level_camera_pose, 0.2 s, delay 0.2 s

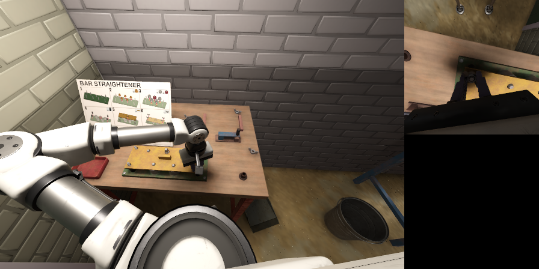R -21 550 298, 0 100 0, -93 0 -36, 22. Base. Camera 628, 0 76 65, 100 0 0
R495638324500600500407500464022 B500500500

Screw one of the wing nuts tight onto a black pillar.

R495638324500600500403500523000
